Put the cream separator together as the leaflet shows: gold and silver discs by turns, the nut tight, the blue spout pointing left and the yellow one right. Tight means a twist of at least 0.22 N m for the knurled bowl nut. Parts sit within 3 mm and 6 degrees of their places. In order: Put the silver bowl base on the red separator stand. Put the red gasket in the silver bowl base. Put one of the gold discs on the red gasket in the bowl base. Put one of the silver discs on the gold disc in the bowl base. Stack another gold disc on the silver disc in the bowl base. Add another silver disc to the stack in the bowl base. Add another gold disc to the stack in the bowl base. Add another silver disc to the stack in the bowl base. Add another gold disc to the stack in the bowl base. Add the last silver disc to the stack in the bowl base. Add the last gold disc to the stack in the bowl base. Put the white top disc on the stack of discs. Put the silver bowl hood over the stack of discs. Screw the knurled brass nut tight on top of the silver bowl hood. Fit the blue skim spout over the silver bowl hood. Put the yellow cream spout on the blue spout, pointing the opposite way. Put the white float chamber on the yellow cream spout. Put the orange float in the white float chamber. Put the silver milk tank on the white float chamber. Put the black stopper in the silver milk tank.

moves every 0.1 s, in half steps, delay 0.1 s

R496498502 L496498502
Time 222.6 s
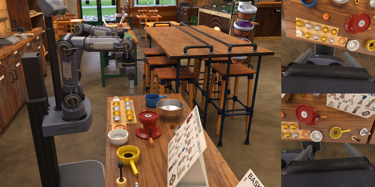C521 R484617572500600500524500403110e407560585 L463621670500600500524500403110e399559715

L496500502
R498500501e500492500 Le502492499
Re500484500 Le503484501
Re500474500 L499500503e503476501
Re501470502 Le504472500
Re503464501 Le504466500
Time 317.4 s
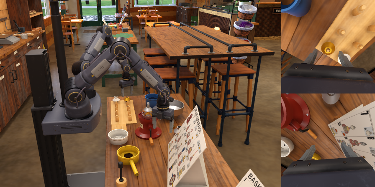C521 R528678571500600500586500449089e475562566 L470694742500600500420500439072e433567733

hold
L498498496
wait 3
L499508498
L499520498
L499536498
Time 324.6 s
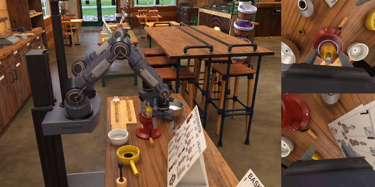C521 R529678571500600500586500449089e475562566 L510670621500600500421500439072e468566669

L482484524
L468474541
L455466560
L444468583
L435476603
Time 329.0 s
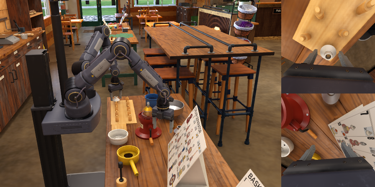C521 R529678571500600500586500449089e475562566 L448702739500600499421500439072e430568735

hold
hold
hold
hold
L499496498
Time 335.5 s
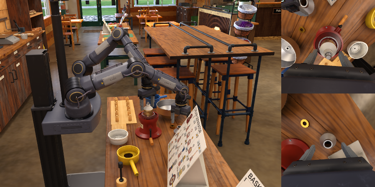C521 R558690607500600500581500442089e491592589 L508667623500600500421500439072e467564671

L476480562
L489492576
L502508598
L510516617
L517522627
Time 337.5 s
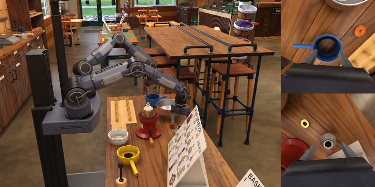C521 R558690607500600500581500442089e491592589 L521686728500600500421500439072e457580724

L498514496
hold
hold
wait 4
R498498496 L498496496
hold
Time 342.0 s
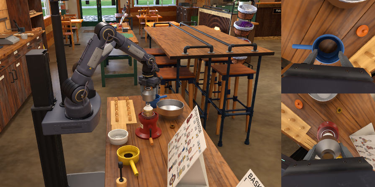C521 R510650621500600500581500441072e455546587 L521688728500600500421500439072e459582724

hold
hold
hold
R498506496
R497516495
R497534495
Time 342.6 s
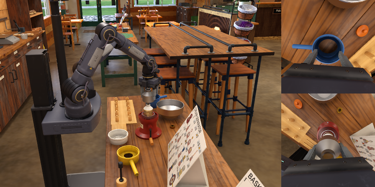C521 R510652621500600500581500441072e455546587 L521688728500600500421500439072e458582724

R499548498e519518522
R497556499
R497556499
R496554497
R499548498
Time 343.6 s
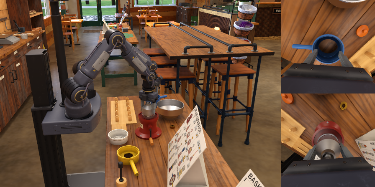C521 R510673621500600500581500441072e465555594 L521688728500600500421500439072e458582724

R498502496
hold
hold
hold
R499500498500500500516
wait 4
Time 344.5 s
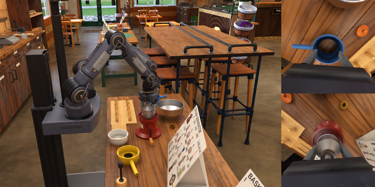C521 R510674621500600500581500441072e466556595 L521688728500600500421500439072e458582724

hold
R502494504
R509488515
R521478532
R535472548500498500500
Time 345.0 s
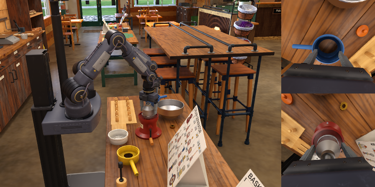C521 R511674622500600500581500441088e466556595 L521688728500600500421500439072e458582724

R552482555500490500500
R565508554500478500500
R581542542499464498500
R594570531502450499500
R601588517502446499467
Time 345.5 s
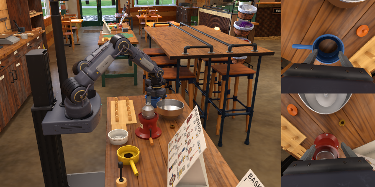C521 R525673635500600500588500453088e473566602 L521688728500600500421500439072e458582724

R599594505502448499500
R582588497501454497500
R563576493501464497500
R540558495501476497500
R518544496
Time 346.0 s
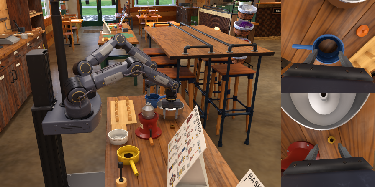C521 R548695637499600500600501493058e489597603 L521688728500600500421500439072e458581724

R504526498
hold
hold
hold
hold
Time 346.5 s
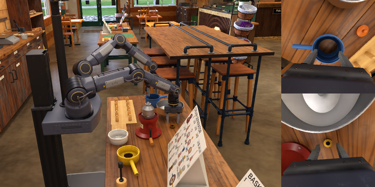C521 R550702637500600500600500498055e490605603 L521688728500600500421500439072e458581724

hold
R497506499
R497516499
R496532497
R496538497
R496532497
R499520498500500500460
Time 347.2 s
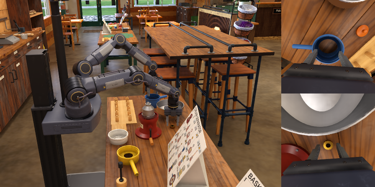C521 R550708637500600500600500498055e490609604 L521688728500600500421500439072e458581724

R499508498500500500460
R497502499500500500460
hold
R497498499500500500460
R496498497500500500490
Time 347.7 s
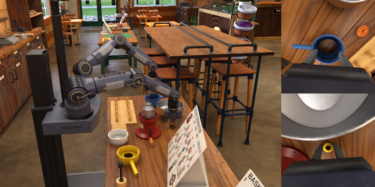C521 R550711637500600500600500498036e491612604 L521688728500600500421500439072e458581724

R497496499500500500490
R499486498500500500490
R497470499500496500500
R491446495502480499500
R486430493500462500500
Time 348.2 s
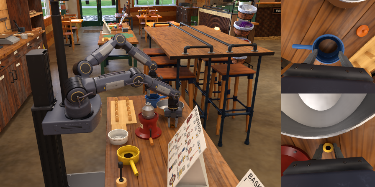C521 R550708637500600500600500499035e490610604 L521688728500600500421500439072e458581724

R480424490500444500500
R475426489500432500500
R473430488500426500500
R472434487500426500500
R472438487500426500500
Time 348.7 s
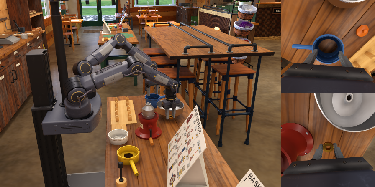C521 R545691635500600500589500546035e488591598 L521688728500600500421500439072e458581724

R469438486500424500500
R467442487498426501500e485452472
R466444485498426501500e483454473
R464442484500424500500
R461444483501426502500
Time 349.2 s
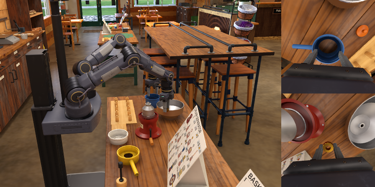C521 R538676632501600499542500591035e484577590 L521688728500600500421500439072e458581724

R458446482501428502500
R456446481500426500500
R450444479500424500500
R445444477498424501500
R441448477498428501500
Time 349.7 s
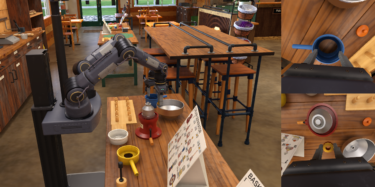C521 R527662628501600500476500597035e478565578 L521688728500600500421500439072e458582724

R440450475500428500500
R443460478501436502500e478480444
R450470479499446503500e502512428
R461484483499460503500e520536425
R472498487500472500500e525544435
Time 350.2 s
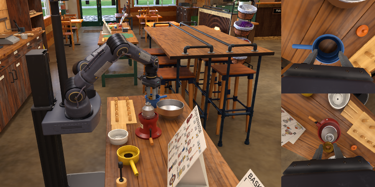C521 R513651622500600500426500568035e472559564 L521688728500600500421500439072e458582724

R483510492500484500500e523538460
R492518497e520528482
R497516499
R497508499
hold
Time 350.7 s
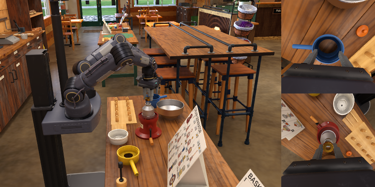C521 R510653621500600499418500557035e477567555 L521688728500600500421500439072e458581724

hold
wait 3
R497502499
R497508499
R497512499
R499514498
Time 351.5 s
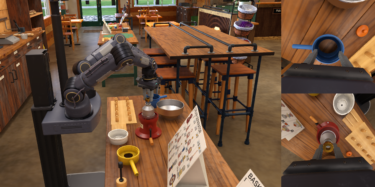C521 R510654621500600499418500557035e478567555 L521688728500600500421500439072e458581724

R499514498
R499514498502506499500
R497506499502542499500
R497504499500584500500
R497504499500606500500
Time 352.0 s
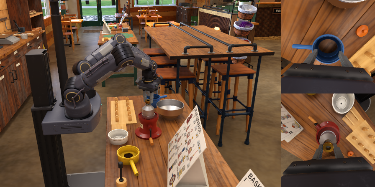C521 R510657621500600500425500566035e478567556 L521688728500600500421500439072e459581724

R497504499500612500500
R497504499500612500500
R497504499500612500500
R497504499500612500500
R497504499500612500500
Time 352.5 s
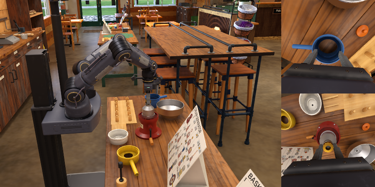C521 R510657621500600500509500600035e475562561 L521688728500600500421500439072e459582724

R497504499500610500500
R497504499500612500500
R497504499500610500500
R497504499502610499500
R497504499500610500500
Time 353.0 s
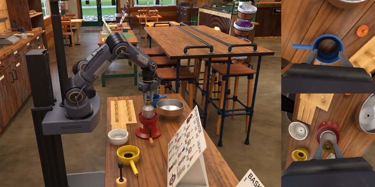C521 R510657621500600500588500548035e471557567 L521688728500600500421500439072e459582724

R497504499500614500500
R497504499500614500500
R497504499500614500500
R497504499500610500500e489494525
R497504499500612500500
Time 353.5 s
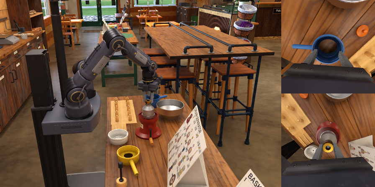C521 R510657621500600500589500455035e466553574 L521688728500600500421500439072e459582724

R499504498500612500500
R497504499500612500500
R497504499500614500500
R497504499500614500500
R497504499500612500500
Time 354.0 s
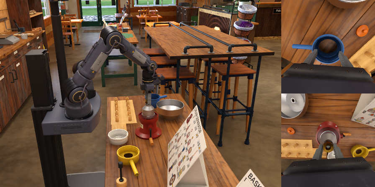C521 R510657621500600500514500401035e462550581 L521688728500600500421500439072e458582724

R497504499500612500500
R497504499500612500500
R497504499500612500500
R497504499500612500500
R499504498500612500500
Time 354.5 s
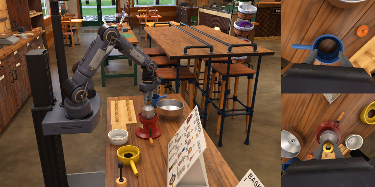C521 R510658621500600500426500433035e458548590 L521688728500600500421500439072e458582724

R499504498500612500500
R499504498500604500512
R497504499500570500500
hold
hold
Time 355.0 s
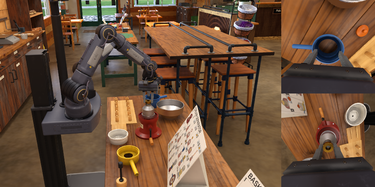C521 R510658621500600500401500513038e454549599 L521688728500600500421500439072e458582724

R498500496
hold
hold
hold
R497498499500458500500
R497498499500414500500
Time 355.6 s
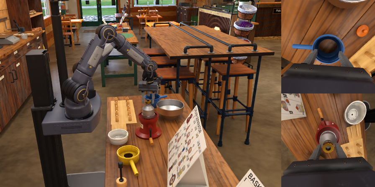C521 R510658621500600500401500513047e454549599 L521688728500600500421500439072e458582724

R499498498500392500500
R498498496500390500500
R499498498502390499500
R499498498502390499500
R499498498500390500500
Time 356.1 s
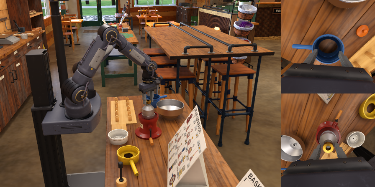C521 R510658621500600500431500427047e458549590 L521688728500600500421500439072e458582724

R496500497500390500500
R496498497500392500500
R496498497500390500500
R499498498500392500500
R499500498500388500500
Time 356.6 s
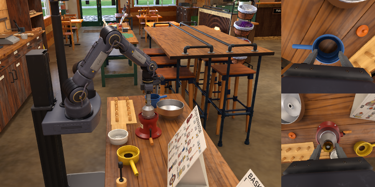C521 R510658621500600500521500402047e462550582 L521688728500600500421500439072e458582724

R499500498500390500500
R497498499500390500500
R497498499500392500500
R497498499500388500500
R498500496500392500500
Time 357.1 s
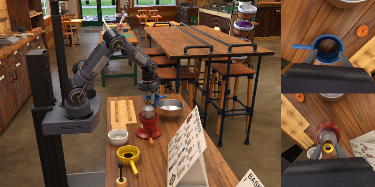C521 R510658621500600500593500463047e467553574 L521688728500600500421500439072e458582724

R499500498500392500500
R499498498500392500500
R497498499500390500500
R499498498500392500500
R498498496500390500500
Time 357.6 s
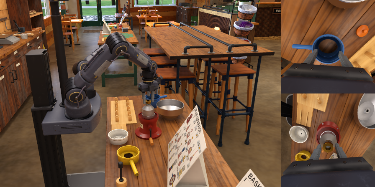C521 R510658621500600500583500555047e471557567 L521688728500600500421500439072e458582724

R499498498502390499500
R497500499502390499500
R497500499500390500500
R497498499500388500500
R497498499500390500500e519528475
